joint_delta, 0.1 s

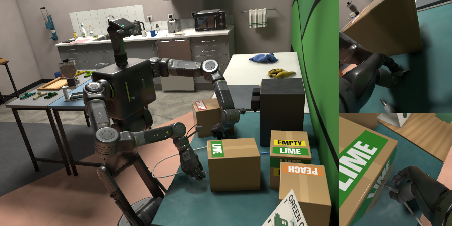R joints 69 35 -89 100 42 -77 135, 512 -111 57, 15 45 -88, 58 -76 -29, 26, tips 15 26 125, 23 67 126, 7 67 125, -10 41 64, -21 39 59. L joints 87 22 -125 69 -68 93 25, 429 235 19, 3 12 -99, 95 -32 -1, 12, tips 15 -33 124, 24 -60 124, 7 -60 124, -10 -43 56, -22 -42 51. Torso joints 371. Base. Camera 1151 -979 857, -61 68 -42, 78 62 -13

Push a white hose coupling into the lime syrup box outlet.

R506484499480527475485499t500500500i500500500m500500500r500500501l500500500 L500500500499500500500488t503478492i497511496m499510496r500500500l501501500 B500500500
